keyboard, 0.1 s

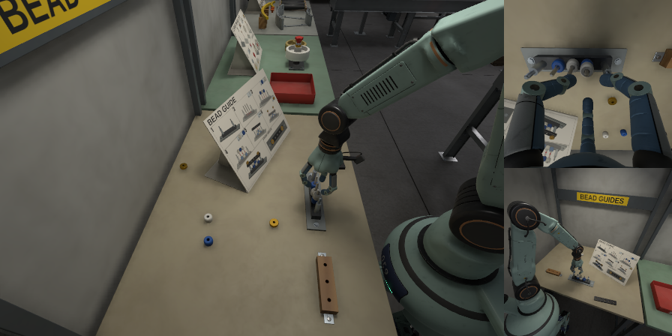R 201 583 505, -1 100 1, -58 0 -82, 40, tips 0 -28 146, 25 14 147, -24 14 146. Base. Camera 703, -1 71 70, 100 1 0

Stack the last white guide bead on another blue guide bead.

> a23 f3 s3 q1
